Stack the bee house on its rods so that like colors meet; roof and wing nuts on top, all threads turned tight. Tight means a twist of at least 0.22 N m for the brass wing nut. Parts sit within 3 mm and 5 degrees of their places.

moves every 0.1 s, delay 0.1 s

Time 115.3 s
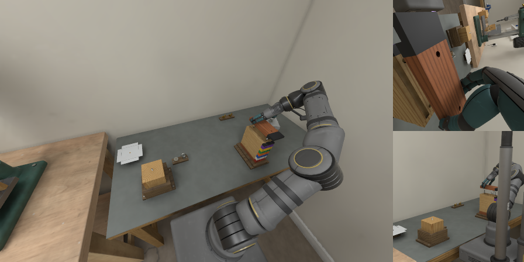C543 R572599376484587546405499468052t512509604i517573605m504573605e570571296

R500509501
R500505500
R499505500
R499504500t504533492
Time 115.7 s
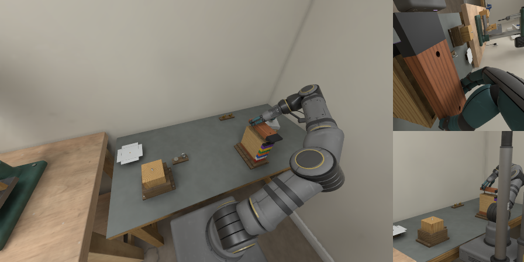C543 R573602376484587546405499469052t512509604i517573605m504573605e571571296

R499505501
R499505501
R500504501
R500503500
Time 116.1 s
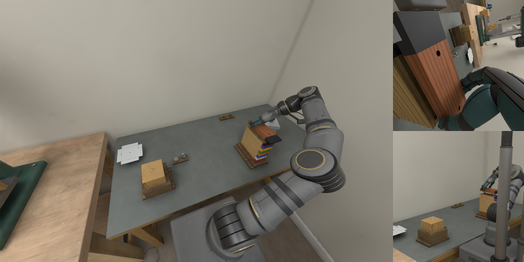C543 R572604376484587546405499469052t513508605i517573605m504573605e571572295

hold
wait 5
R498500501
hold
hold
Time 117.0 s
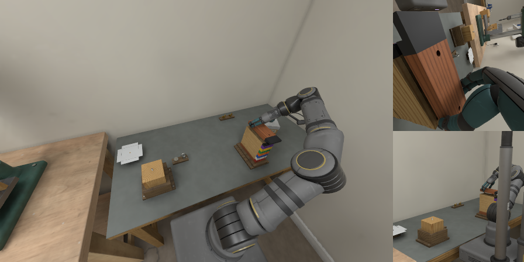C543 R572604376484587546405499469052t513508605i517573605m504573605e571572295

hold
hold
R500506500
R500512500
R500515500
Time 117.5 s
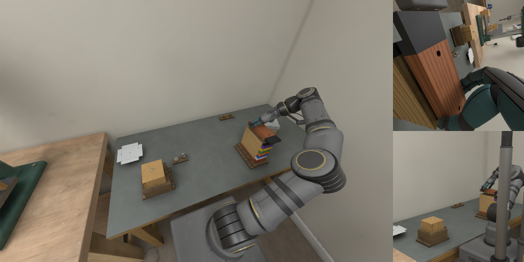C543 R572606376484587546405499468052t513508605i518573605m504573605e571572295

R499514500
R499509500
hold
hold
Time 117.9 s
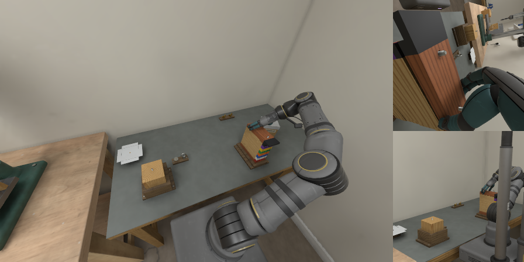C543 R572609376484587546405499469052t512508605i518573605m504573605e572572294

hold
Rt502529494i500482498m499490499
Rt501526495i500486499
Rt501511500i501495501m500496500
Rt501497502i501506502m501506501
Rt501485499i502515499m502513500
Rt501486499m502513500
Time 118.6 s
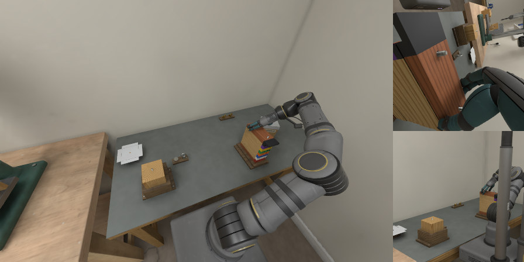C543 R572609376484587546405499469063t513504606i519580607m504579606e572572294

Rt500486497i501509497m501511499
hold
Rt500495499
Rt500498500i500501500
